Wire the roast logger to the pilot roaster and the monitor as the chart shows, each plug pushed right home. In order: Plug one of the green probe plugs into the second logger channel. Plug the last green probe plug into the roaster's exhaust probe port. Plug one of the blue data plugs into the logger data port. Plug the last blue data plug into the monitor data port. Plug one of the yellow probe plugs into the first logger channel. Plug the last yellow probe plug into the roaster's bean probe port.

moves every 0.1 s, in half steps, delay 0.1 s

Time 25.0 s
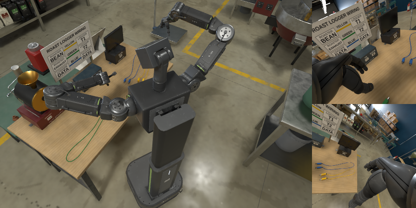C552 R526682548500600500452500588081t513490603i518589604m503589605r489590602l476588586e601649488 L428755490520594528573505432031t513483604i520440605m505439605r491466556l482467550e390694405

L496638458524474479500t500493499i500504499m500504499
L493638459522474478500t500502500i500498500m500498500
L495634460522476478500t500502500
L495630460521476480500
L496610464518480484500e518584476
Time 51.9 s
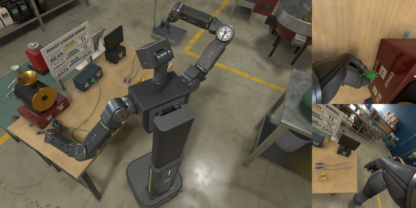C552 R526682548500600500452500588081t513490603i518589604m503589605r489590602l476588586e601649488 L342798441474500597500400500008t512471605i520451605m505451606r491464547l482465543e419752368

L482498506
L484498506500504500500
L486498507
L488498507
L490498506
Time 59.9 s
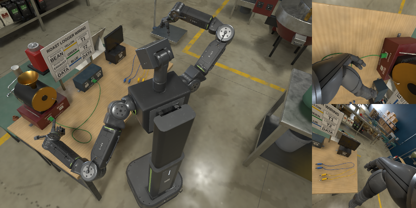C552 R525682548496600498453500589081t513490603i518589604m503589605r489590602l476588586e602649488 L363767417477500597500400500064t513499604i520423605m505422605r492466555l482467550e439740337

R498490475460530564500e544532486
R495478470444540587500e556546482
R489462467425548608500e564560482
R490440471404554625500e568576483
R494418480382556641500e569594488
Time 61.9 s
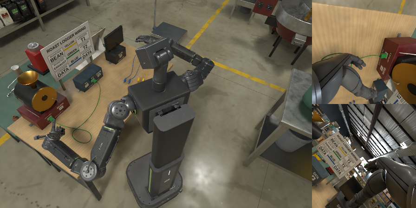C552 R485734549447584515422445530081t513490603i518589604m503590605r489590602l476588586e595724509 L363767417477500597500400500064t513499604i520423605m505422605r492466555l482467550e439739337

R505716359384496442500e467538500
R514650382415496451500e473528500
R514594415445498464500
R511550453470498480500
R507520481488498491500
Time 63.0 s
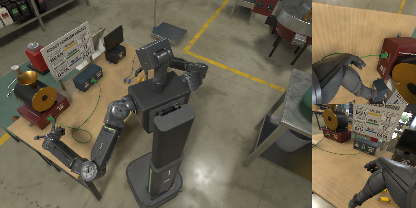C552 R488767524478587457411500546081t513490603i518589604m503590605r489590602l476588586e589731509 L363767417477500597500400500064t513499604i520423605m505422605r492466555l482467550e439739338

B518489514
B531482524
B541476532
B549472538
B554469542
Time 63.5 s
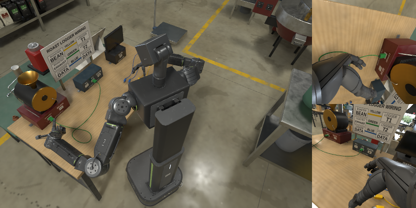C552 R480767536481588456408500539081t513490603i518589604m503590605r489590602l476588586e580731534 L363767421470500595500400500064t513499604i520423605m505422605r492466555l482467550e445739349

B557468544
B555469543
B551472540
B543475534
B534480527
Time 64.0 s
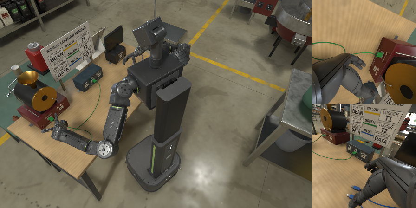C552 R459767562488587453403500525081t513490603i518589604m503590605r489590602l476588586e560731572 L361767430456501590500400501064t513499604i520423605m505422605r492466555l482467550e454739370

B522487517
B510495508
hold
hold
hold
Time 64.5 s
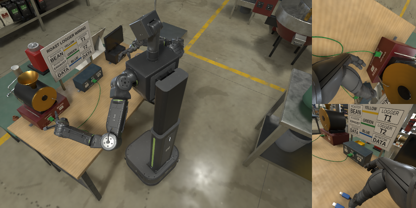C552 R453767567490587453402500521081t513490603i518589604m503590605r489590602l476588586e555731579 L361767431453500588500400500064t513499604i520423605m505422605r492466555l482467550e455739374

hold
hold
hold
hold
hold
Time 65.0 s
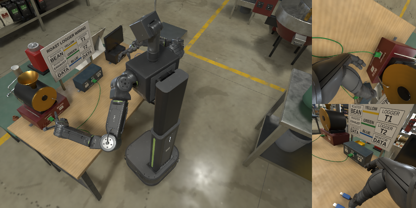C552 R453767567490587452402500521081t513490603i518589604m503590605r489590602l476588586e555731579 L360767431453500588500400500064t513499604i520423605m505422605r492466555l482467550e455739374

hold
hold
hold
hold
Ri501500500r500493501l500499501
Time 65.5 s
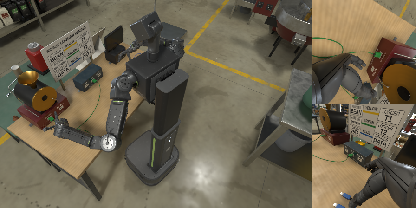C552 R453767567490587452402500521081t513490603i518589604m503590605r489590602l476588586e555731579 L360767431453500588500400500064t513499604i520423605m505422605r492466555l482467550e455739374

Rm501500500r500468497l501483506
Ri502500500m502500500r501447476l505456499
Rr502454458l506447476
Rr502475460l504463460
Rr500496477l501487466
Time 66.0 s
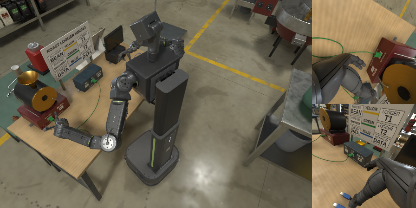C552 R453767567490587453402500521081t513490603i520589604m505590605r491535572l482537577e555731579 L361767431453500588500400500064t513499604i520423605m505422605r492466555l482467550e455739374

Rr500499494l500501485
Rr500500495l501501495
R502508499t500505501i500492501m500494500
R504522499t500511501i500486501m500489500
R506550501t500511501i500486501m500488500r500500499l500500499
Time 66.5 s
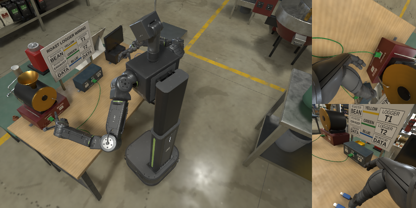C552 R453768567490587453402500521081t513492604i520584605m505587605r491534556l482533550e555731579 L360767431453500588500400500064t513499604i520423605m505422605r492466555l482467550e455739374

R506580501t500513500i500489500m500488500
R508606502t500512500i500489500m500488500
R508618502t500512500i500489500m500488500
R508608500t500512500i500491500m500488500
R506584499t500509499i500497499m500496499
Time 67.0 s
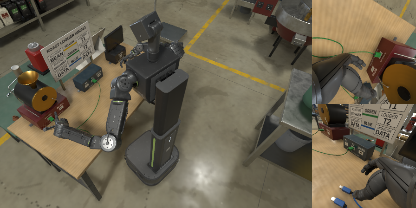C552 R454787567490587452402500521043t513511605i520565606m505567605r491534555l482533550e554739575 L360767431453500588500400500064t513499604i520423605m505422605r492466555l482467550e455739374

R506554499502502500500t500499500i500498500m500499500
R504528501t500502500i500499500m500498500
R504510501t500508499i500495499m500494499r500500499
Rt502524494i499488498m500488497r500500498l500500498
Rt500502500i500499500m500499500r500501500l501500500
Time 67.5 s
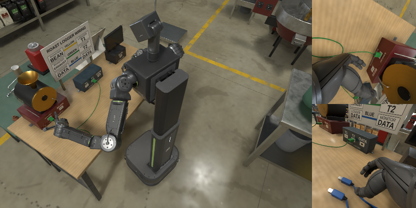C552 R455796567490587453402500521028t513520604i520560605m505560604r491533555l482533550e554742573 L361767431453500588500400500064t513499604i520423605m505422605r492466555l482467550e455739374

Rt500494501i500503501r500500501l500500501
Rt499488503
hold
R502496499
R504496499
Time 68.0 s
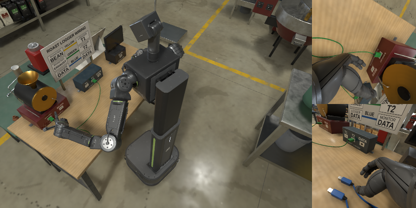C552 R455796567490588453402500522030t513518605i520560605m505561605r492533556l482533550e554742573 L360767431453500588500400500064t513499604i520423605m505422605r492466555l482467550e455739374

hold
hold
hold
R501504494
R498510489
R496522481500502502500
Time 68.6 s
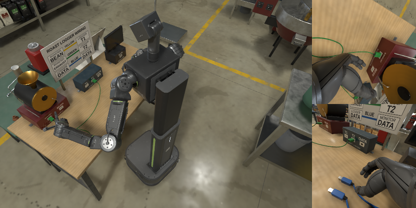C552 R455796567490588453402500522030t513518605i520560605m505561605r492533556l482533550e554742573 L360767431453500588500400500064t513499604i520423605m505422605r492466555l482467550e455739374

R494530474
R493536468
R492538463
R493536468
R496532472
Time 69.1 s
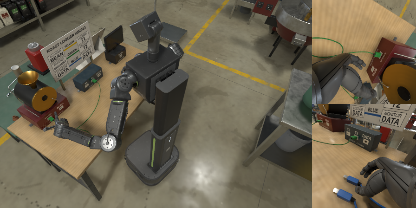C552 R453804561489587453403500522030t513518605i520560605m505561605r492533556l482533550e552746570 L360767431453500588500400500064t513499604i520423605m505422605r492466555l482467550e455739374

R498522483
R500514490
hold
hold
Rm500501501
Rt500504500i500497500m500499501
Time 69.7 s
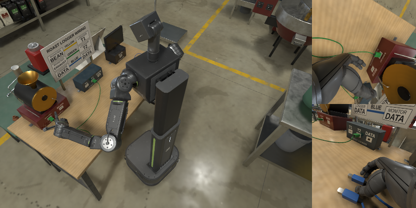C552 R452806559488587453403499523030t513518605i520560605m505560604r492533556l482533550e551748569 L360767431453500588500400500064t513499604i520423605m505422605r492466555l482467550e455739374

Rt500506500i500495500m500496501
Rt500506500
Rt500505500i500495500m500496500
Rt500504500i500495500m500495500
Rt500505500i500495500m500495500
Rt500505500i500495500m500495500
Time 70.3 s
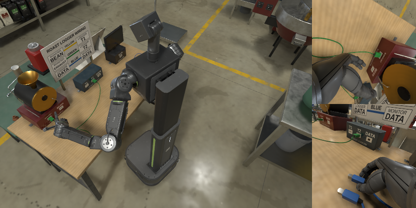C552 R452806558488587453403499522016t513526605i520553605m506556605r492533556l482533550e551748569 L360767431453500588500400500064t513499604i520423605m505422605r492466555l482467550e455739374

Rt500505500i500494500m500495500
Rt500500499i500499499m499495500
Rt500499499i500500499m499495500
Rm499495500
Rm500495500
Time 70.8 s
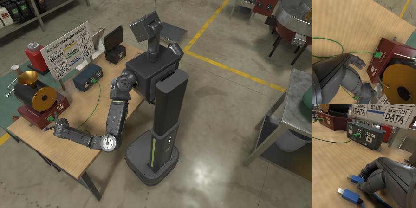C552 R452806558488587453403499522013t513526605i520551605m505551605r492533556l482533550e551748569 L360767431453500588500400500064t513499604i520423605m505422605r492466555l482467550e455739374

Rt500505499i500498499m500499499
Rt501512497i499495499m500496498r500500498l501500498
Rt502519494i499492498m499494497
R504496499t502518493i498491497m499492496r500500497
R504486499m499491496l501500498
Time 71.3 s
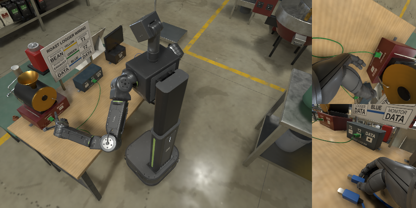C552 R452806558488587453403499522009t513529604i520550605m506551605r492533554l482533549e551748569 L360767431453500588500400500064t513499604i520423605m505422605r492466555l482467550e455739374

R502468499499502498500i498490496r500500498
R500446500496504499500t501511497i499493498m500494498r500500498l500500498e506476518
R494432499493508496500r500500498l500500498
R490426500485514494500t501513496r500500498
R484430498478520491500t501515495i499492497m499493497r500500498l500500498
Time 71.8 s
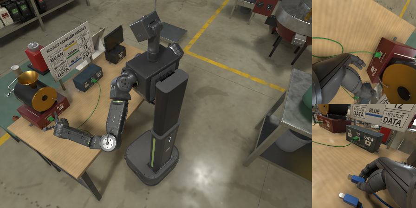C552 R452798558488586451403501525010t513528604i519550605m506550605r492533551l482533546e552744572 L360767431453500588500400500064t513499604i520423605m505422605r492466555l482467550e455739374

R480440499470526489500t501517494m499492497r500500498
R478454499466528488500t502518493i499491496m499492496r500501498l500501498
R476470496464530487500i499492497
R476484496464530485500r500501499
R476494496464530485500t502512496i499494498m500495498r500501499l500501499
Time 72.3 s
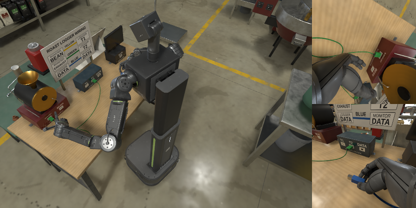C552 R447787557484575435411517541009t512528604i520550605m505550605r492534548l482534544e549743573 L360767431453500588500400500064t513499604i520423605m505422605r492466555l482467550e455739374

R476500496466532486500m500494498
R476502496466532486500
R476502496466532486500r500501499
R476502496466532488500
R478502497466532488500
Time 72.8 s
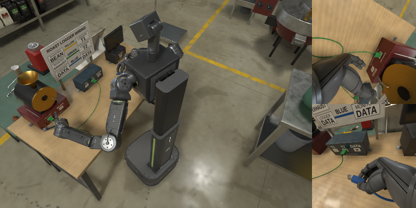C552 R441786556475559423425538553009t513528604i520550605m505550605r492535547l482535543e544746571 L360767431453500588500400500064t513499604i520423605m505422605r492466555l482467550e455739374

R479502495464532485500
R479502495464530485500
R477502494464530485500
R477502494466532486500
R477502494466532486500
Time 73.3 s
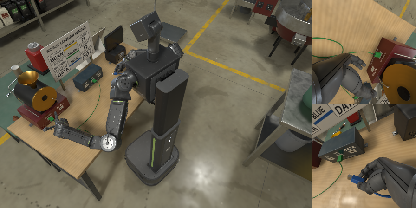C552 R435787555462541417442560555009t513528604i520550605m505550605r492535547l482535543e540749569 L360767431453500588500400500064t513499604i520423605m505422605r492466555l482467550e455739374

R479502495466532486500t501513496r499501500
R479502493466532488500t501512496
R479502493466532486500
R479502493466532486500
R479502493464530485500e481508491
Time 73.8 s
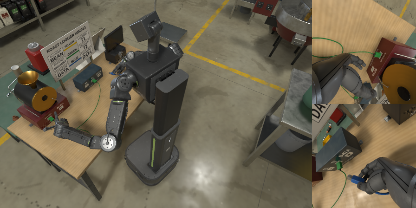C552 R429787554446525419462578549009t512528604i520550605m505550605r491536547l482535543e536752566 L360767431453500588500400500064t513499604i520423605m505422605r492466555l482467550e455739374

R479502493464530485500e483508492
R477502492464532485500e483508492
R477500492466532486500
R477500492466532488500
R479500493466530488500
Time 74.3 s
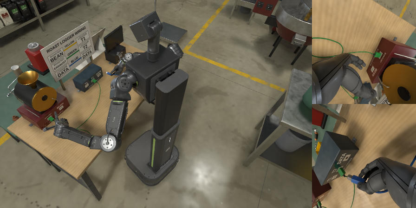C552 R423787553431512429481592534009t512528604i520550605m505550605r491536547l482535543e533753564 L360767431453500588500400500064t513499604i520423605m505422605r492466555l482467550e455740374

R480508491464532485500
R480518491464532485500
R477528492466530486500t502513496
R475538494470528489500
R473542500476522490500t502515495i499493498m500493497
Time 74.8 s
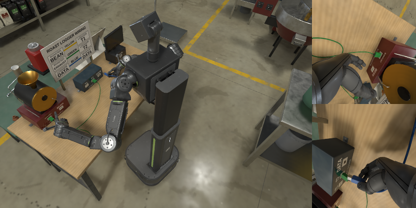C552 R418790552417503444496599511009t512528604i520550605m505550605r491536547l482535543e529757559 L360767431453500588500400500064t513499604i520423605m505422605r492466555l482467550e455740374

R470544505481516491500t502514495
R473536510489510495500t502516495m500492497
R477528511t502518494i498491497m499491496
R486518509t502519493
Rm499490496
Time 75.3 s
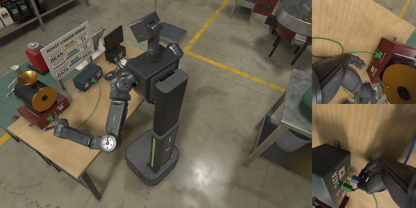C552 R411798553412501452501600500009t513528604i520550605m505550605r491536547l482535543e521758555 L360767431453500588500400500064t513499604i520423605m505422605r492466555l482467550e455740374

Rt501513496i499493498m500493497
hold
hold
R497496503501500496500
R492492506504500493500
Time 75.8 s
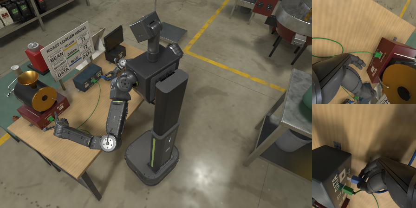C552 R411799554412501452501600501009t512528605i520549606m506550605r491536547l482535543e520758555 L360767431453500588500400500064t513499604i520423605m505422605r492466555l482467550e455740374

R487490509504498491500
R486492509504498493500
R485494511
R487498509
R488498507500500498500
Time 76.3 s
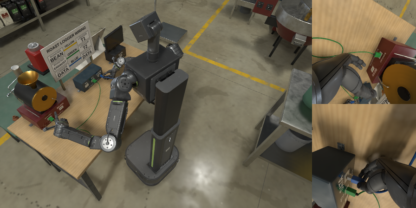C552 R408798556413506451506600503009t512528605i520549606m506550605r491536547l482535543e516755556 L360767431453500588500400500064t513499604i520423605m505422605r492466555l482467550e455740374

R490498506t502515495m499493497
Rt502517494i498492497m499492497
Rt503519493i498491496m499491496
hold
hold
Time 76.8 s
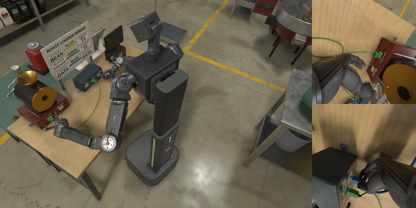C552 R406798556413507451507600503009t512528604i520549605m505550605r491536547l482535543e514754556 L360767431453500588500400500064t513499604i520423605m505422605r492466555l482467550e455740374

R500496502t504524490i498489496m500489495
R498496501t504525489i498488495m500488494
R493496503
R489496504
R488494505
R488494505
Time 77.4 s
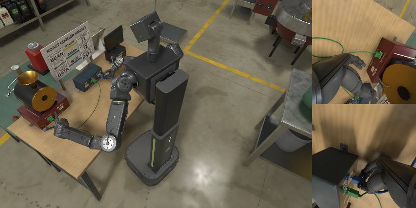C552 R406798557413507451507600503008t511529604i520549605m506550605r491536547l482535543e512754556 L361767431453500588500400500064t513499604i520423605m505422605r492466555l482467550e455740374

R488496507
R486500507
R486498507
R486496507
Rt506525489m498487494
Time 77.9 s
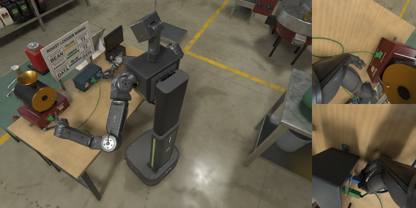C552 R405798557413507451507600503008t511529604i520549605m506550605r491536547l482535543e511753555 L361767431453500588500400500064t513499604i520423605m505422605r492466555l482467550e455740374

R488496505
hold
hold
hold
R496498501t508525489
R500496498
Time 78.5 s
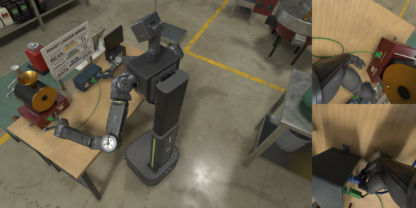C552 R404798557413508451507600503008t510529604i520549605m505550605r491536547l482535543e510753555 L361767431453500588500400500064t513499604i520423605m505422605r492466555l482467550e455740374

R505498495
R510498494
R510498494
hold
hold
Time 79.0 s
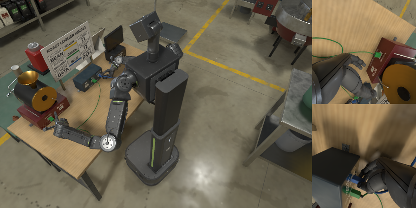C552 R405798557413507452507600503008t513529604i520549605m505550605r491536547l482535543e513754556 L360768431453500588500400500064t513499604i520423605m505422605r492466555l482467550e455740374

hold
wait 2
R504498499
hold
hold
R504498499
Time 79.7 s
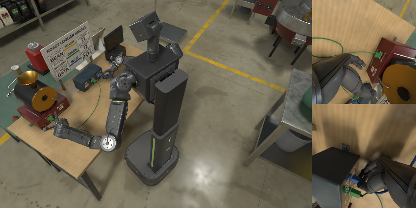C552 R405797557413507452507600503009t513529604i520550605m505550605r491536547l482535543e513754556 L360767431453500588500400500064t513499604i520423605m505422605r492466555l482467550e455740374

Rt502516495i498492498m500492497
Rt500503500i500499500m500499500
Rt500499500i500501500m500501500
Rt500499499i500501499m499501499
Rt500498499i500502499m500502499
Rt500498500i500502500m500502500
Rt500492500i500507500m500507500r500499502l500499502
